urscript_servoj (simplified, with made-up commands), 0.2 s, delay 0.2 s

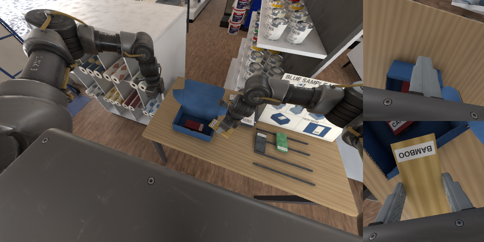R joints 85 18 -102 103 -71 -10 106, 482 -85 114, 5 12 -99, 93 -38 0, 55. L joints 97 40 -111 103 -71 3 62, 514 288 164, -1 -5 -100, 100 -1 0, 0. Torso joints 823. Base. Camera 116 22 684, 50 17 -85, 31 -95 0
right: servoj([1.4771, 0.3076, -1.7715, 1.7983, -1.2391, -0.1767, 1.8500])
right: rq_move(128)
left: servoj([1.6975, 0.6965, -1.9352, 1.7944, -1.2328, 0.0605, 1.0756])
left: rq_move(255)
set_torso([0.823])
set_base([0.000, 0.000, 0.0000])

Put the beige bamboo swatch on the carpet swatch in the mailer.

right: servoj([1.4907, -0.0181, -1.8082, 1.4452, -1.1869, -0.0463, 1.5312])
right: rq_move(163)
left: servoj([1.7001, 0.6961, -1.9341, 1.7960, -1.2347, 0.0625, 1.0775])
set_torso([0.822])
set_base([0.000, 0.000, -0.0002])
